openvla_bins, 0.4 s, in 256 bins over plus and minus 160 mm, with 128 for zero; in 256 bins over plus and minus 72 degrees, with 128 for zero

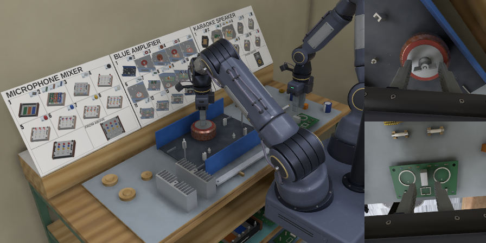R 463 -59 1582, 6 85 52, 74 -38 55, 31. L 82 -9 1543, 6 86 51, 10 -51 85, 46. Base. Camera 1730, -6 -85 -51

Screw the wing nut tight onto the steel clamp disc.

128 128 128 128 128 128 71 128 128 128 123 55 85 106 128 128 128
